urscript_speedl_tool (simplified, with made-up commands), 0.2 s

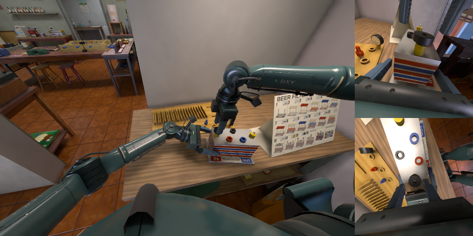R 165 340 333, 0 100 0, -8 0 -100, 49. L 164 441 329, 95 29 -7, -7 0 -100, 110. Base. Camera 503, 0 67 74, 100 0 0

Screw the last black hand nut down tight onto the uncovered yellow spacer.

right: speedl(in_tool([-0.057, -0.071, -0.037, 0.01, -0.01, -0.58]), a=5)
right: rq_move(142)
left: speedl(in_tool([0.000, 0.005, -0.085, 0.00, 0.00, 0.00]), a=5)
left: rq_move(0)
set_base([0.000, 0.000, 0.00])
